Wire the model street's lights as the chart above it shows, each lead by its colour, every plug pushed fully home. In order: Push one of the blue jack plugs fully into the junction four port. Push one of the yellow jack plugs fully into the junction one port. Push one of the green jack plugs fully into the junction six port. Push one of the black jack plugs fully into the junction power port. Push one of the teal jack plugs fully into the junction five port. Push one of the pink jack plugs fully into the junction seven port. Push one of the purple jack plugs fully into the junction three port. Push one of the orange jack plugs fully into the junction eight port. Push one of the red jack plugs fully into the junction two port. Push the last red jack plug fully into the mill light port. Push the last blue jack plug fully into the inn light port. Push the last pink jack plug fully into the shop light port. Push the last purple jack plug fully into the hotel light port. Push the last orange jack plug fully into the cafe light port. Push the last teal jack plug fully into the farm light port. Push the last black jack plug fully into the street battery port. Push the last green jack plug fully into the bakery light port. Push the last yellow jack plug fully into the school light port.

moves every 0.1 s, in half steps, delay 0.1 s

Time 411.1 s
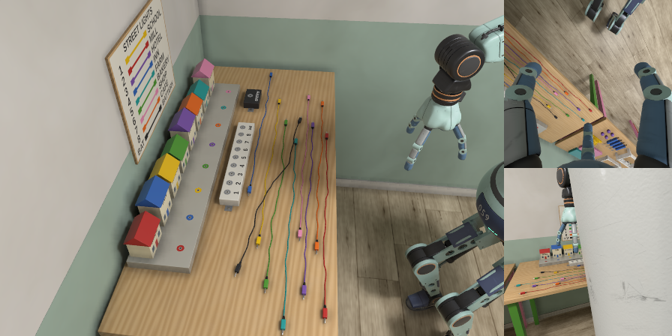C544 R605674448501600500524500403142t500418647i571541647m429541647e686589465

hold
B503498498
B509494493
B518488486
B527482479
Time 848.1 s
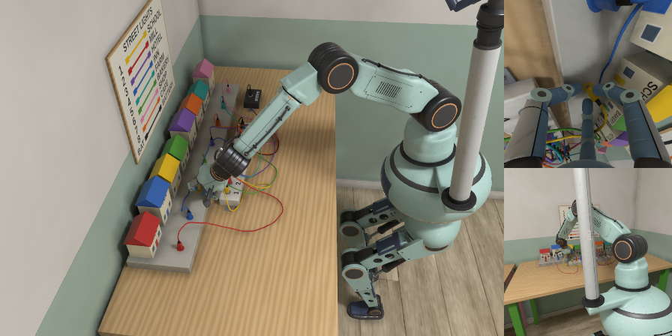C544 R455743483454581537436441549021t500480646i515509645m485508645e546637484

Rm497502501
hold
hold
R497502503496500494500
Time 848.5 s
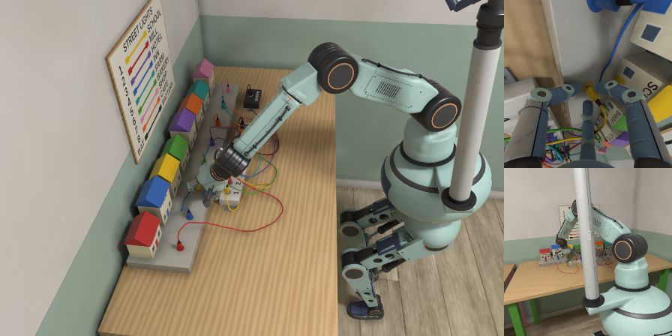C544 R455743483454581537436441549027t500480646i519511647m481511646e546637484

R493492506492500488500
R493490506483500478500
R495496507476500469500t500490503
R493498508470500462500t500495502
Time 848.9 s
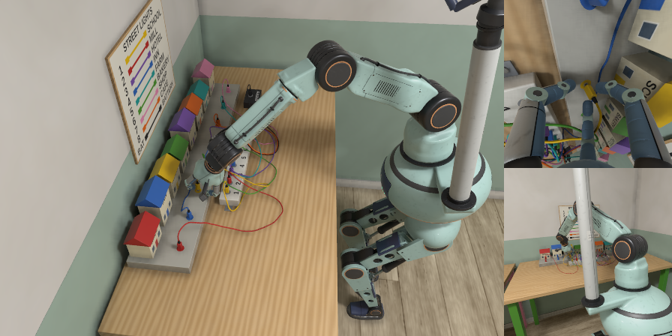C544 R454741483465589529429454554034t500468649i519511647m481511646e546637486

R490498509465500458500t500500501
R488498508467498460500t500508498
R487498510472498467500t500511497m500501501
R491498507481500477500t500509497
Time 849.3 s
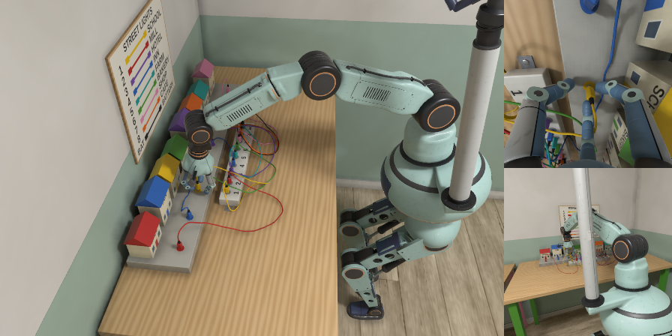C544 R453741484492599507421490560033t500470649i519511647m481510646e539648493

R494498504489500489500t500505498
R498498504t500503499
R501500503498500499500m499502500
hold
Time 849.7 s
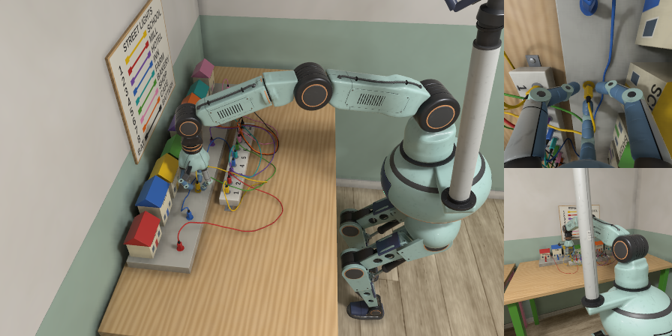C544 R452741485500600500420500561028t500478647i519511647m482510647e536658495

hold
Rm498502500
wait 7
Rm499501500
hold
R500496500t500505500i495497500m503498500
R498484499
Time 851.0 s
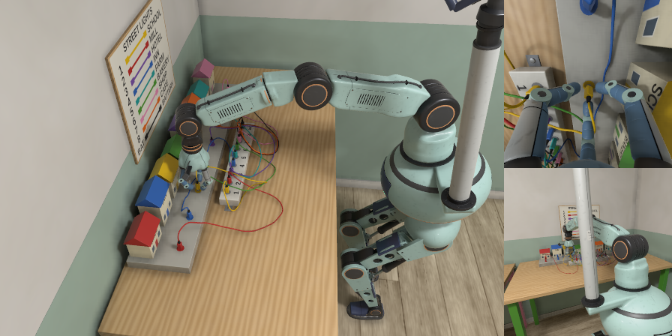C544 R452741485500600500421500561028t500478647i519511647m481511646e536658496

R498474499500498500500t500505500i495497500m504498500
R500480500t500505500i495497499m504498500
Rt500505500i495497499m504498500
Rt500505500i495498500m504498500
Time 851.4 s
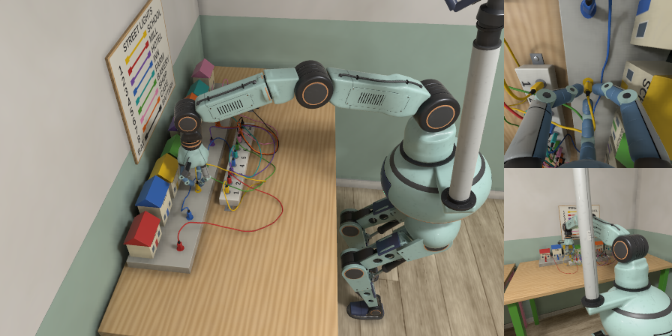C544 R452737485500600500420500560016t500484647i513507647m485508646e536656496

Rt500504500m504498500
Ri498499500m504498500
Rt500503499i496497498m504498499
R500504500t500508496i489494494m510495495
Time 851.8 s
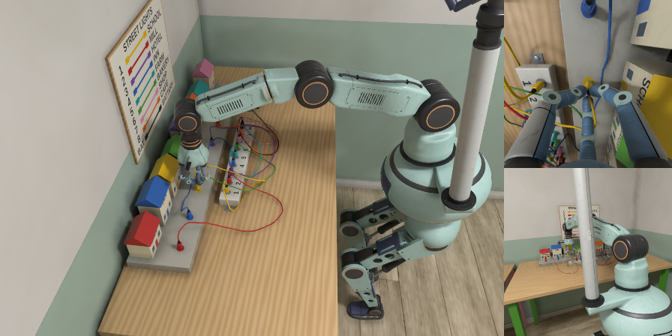C544 R452737485500600500420500560006t500490647i509506647m489506646e536656496

R500508500t500499500i499500500m502500500
R500510500t500498501m501500501
R500514500
R500518500t500499501
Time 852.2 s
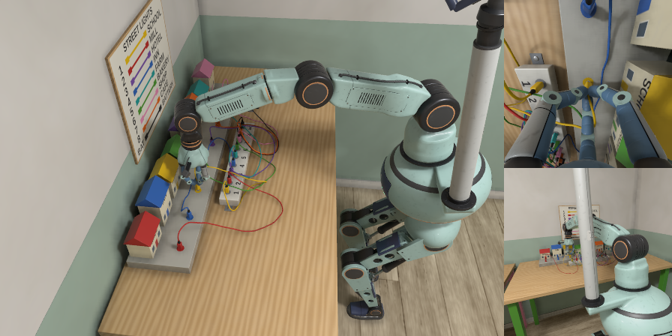C544 R452737485500600500420500560003t500491646i508504646m491505646e536657496

R501522498i500502501m501501501
R501524498
R499524497
R502520496
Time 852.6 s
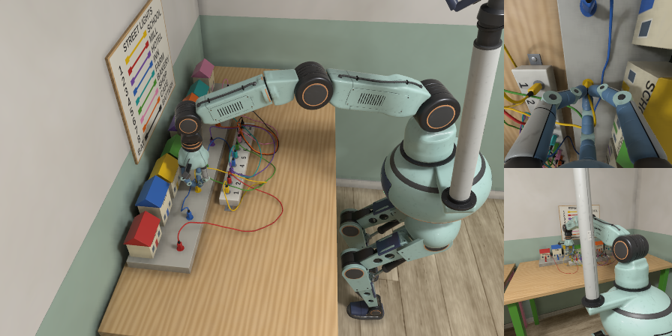C544 R451739485500600500420500560004t500490647i509504646m492504646e536658496

R502522496i500503501m501502501
R503522499i499503501
hold
R502522501i499503501
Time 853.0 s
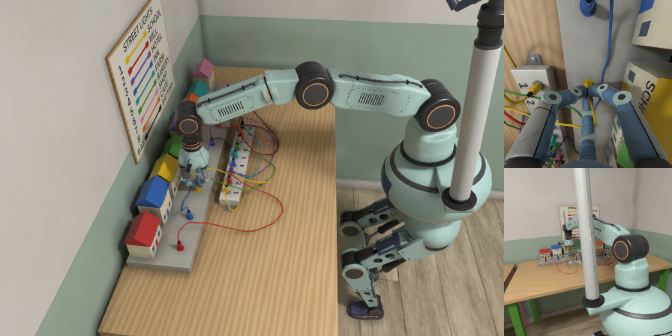C544 R452739485499600500420499560004t500490647i509504646m492504646e536657496

Rm501502501
R500522500i499504501
hold
Rm500503502
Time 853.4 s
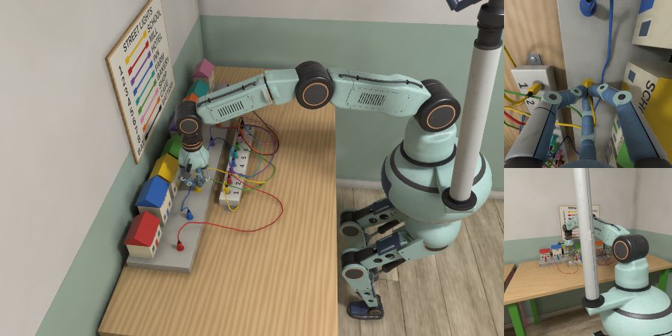C544 R452739485499600500420499560004t500490647i509504646m492504646e536657496

hold
R500520500t500493500i505509502m493507502
R501510498t500488499i511512501m487511501
R501502498i513513502m485512502
R498496499i510506501m486509502
R499490502i503499499
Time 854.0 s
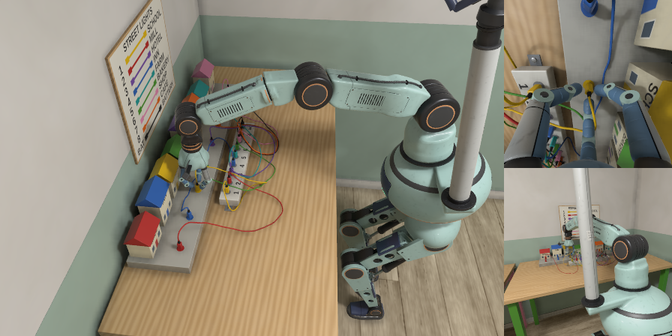C544 R452740485500600500420500560026t500480646i517514647m483512647e536658495

Ri499496499m494503500
Rm497502499
Rm498501500
Rm499500500
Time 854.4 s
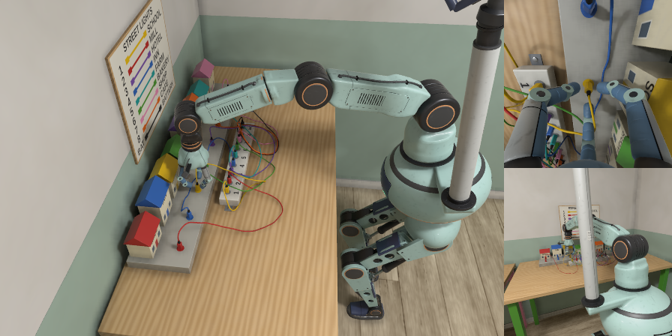C544 R452738485500600500420500560033t500478646i520512647m477515647e536657496

Rt500504500i496497500m502498500
R500496500m504497500
R502494501t500504501i496497500m504497500
Rt500504501i496497500m504498500
Rt500504500i496497500m504498500
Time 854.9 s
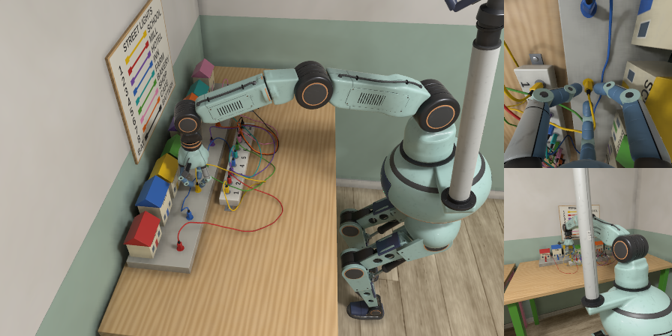C544 R452738485500600500420500560024t500482646i516509647m480511647e536657496

Rt500506500i495498500m504498500
Rt500506500i495498500m504498500
Ri496498500m504498500
Rm504498500
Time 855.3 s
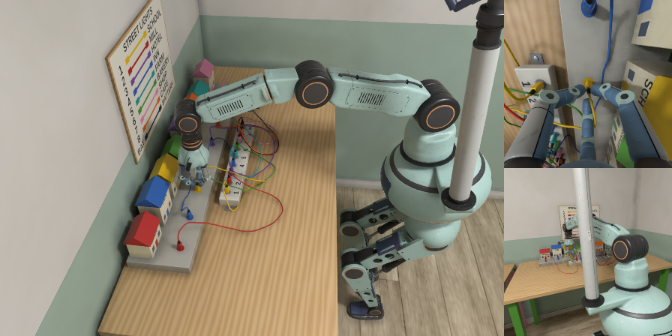C544 R452738485500600500420500560012t500488647i511506647m485508647e536657496

R500504500m504498500
R500506500t500501499i498499499m501500499
R500506500i499500500m503498500
R500506500m503499500
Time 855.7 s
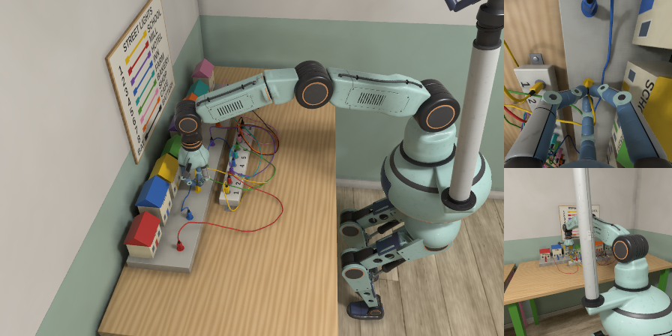C544 R452738485500600500420500560006t500490647i509505647m489506646e536657496

R500508500t500499500
R499510502t500502499i495497497m503499498
R497512501t500506498i491495495m506497496
R497514501
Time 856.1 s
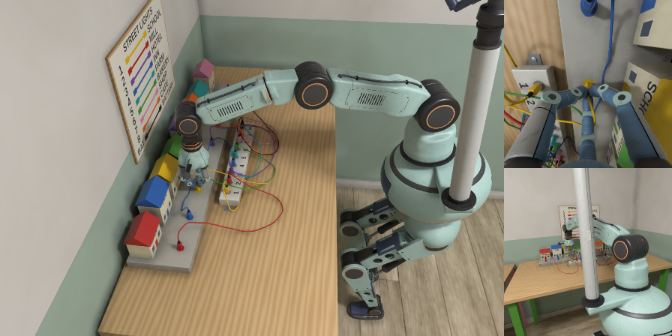C544 R452739485500600500420500560004t500490646i509505647m490505647e536657496

R497514501t500506497i490495495m508496496
R498516499t500507497
R501516498t500506497m508497496
R503516497
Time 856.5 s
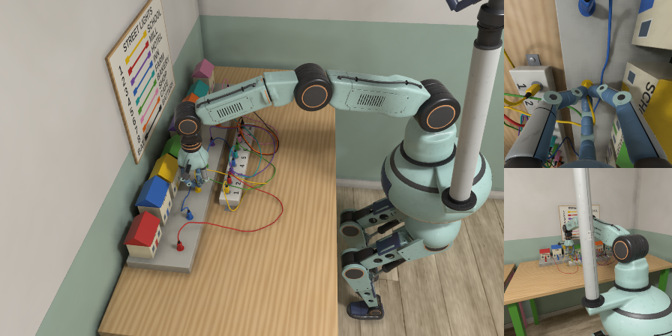C544 R451739485499600500420500560003t500491646i508504646m490504646e536659496

R505516498
R506516500
R506516502
R505516504
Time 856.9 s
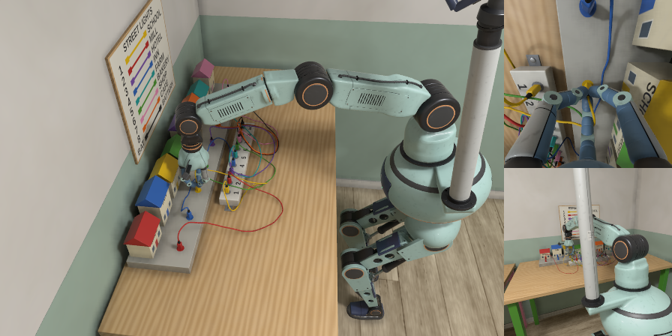C544 R451739485499600500420499560003t500492646i508505646m490505646e536657496

R503516503
R502518501
hold
hold
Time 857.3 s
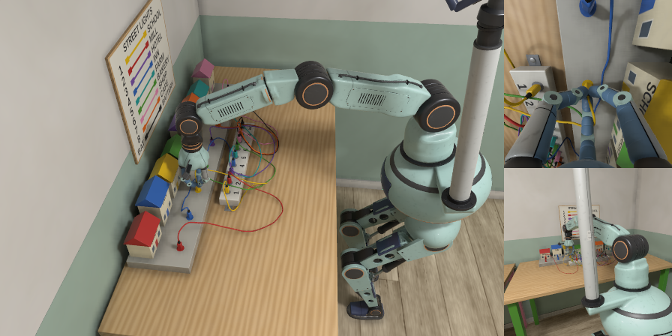C544 R451739485499600500420499560003t500492646i508505646m490505646e536657496

R502506501
R502498501t500501498i496498497m504499497
R502494501t500492500i505503499m496503500
R502492501t500487501i510506500m491506501
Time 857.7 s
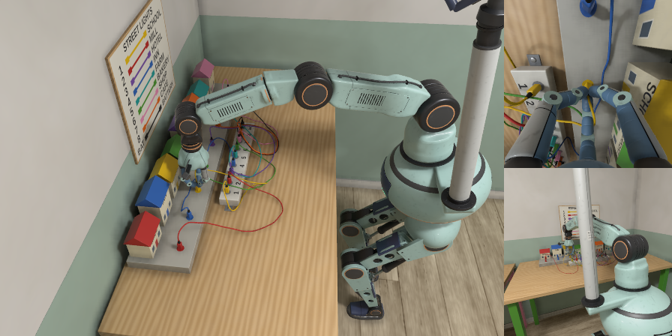C544 R451739485500600500420500560004t500492646i508505646m490505646e536657496

Rt500488502i511506501m490506502
Rm491506501
Rt500498500i503502501m494504501
hold
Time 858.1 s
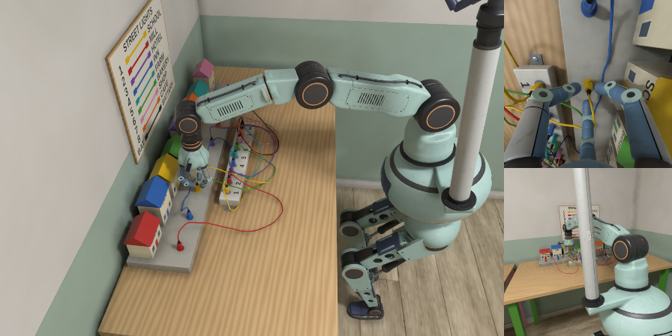C544 R452738485500600500420500560026t500479647i518510646m482510646e536657496

Rm497503501
Rt500497500i502501500m496503500
R499488502t500488500i510506500m487509500
R501470503m486509499
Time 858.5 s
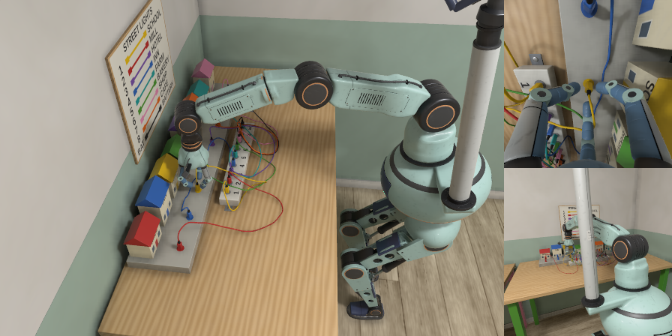C544 R452738485500600500420500560032t500477647i520512647m478512647e536657496

R506448500t500492500m487509499
R516428498
R538418496
R561418493m503498501
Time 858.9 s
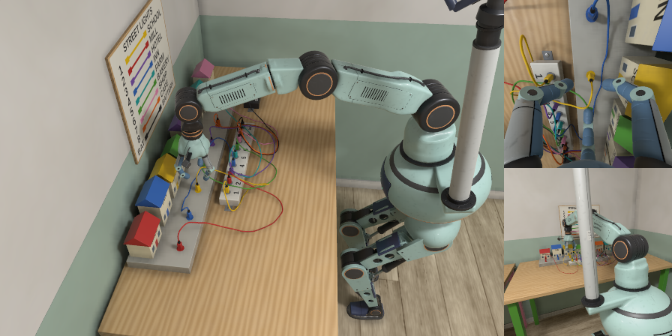C544 R454725485500600500420500560057t500466647i529517647m464522646e538650496

R580428490m506496501
R593438489m506495501
R598446488m504497500
R599448486
